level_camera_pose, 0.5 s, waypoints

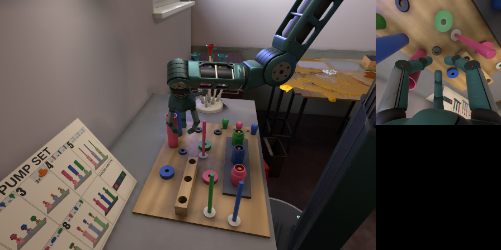R -22 423 596, 3 100 1, 1 1 -100, 30, tips 0 -23 152, 20 12 152, -20 11 152. Base. Camera 549, -1 56 83, 100 2 0
R494606399503600501501501400030t500500500i500500500m500500500 B500500500

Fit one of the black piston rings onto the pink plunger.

R493622396500600500506500400029t500499500
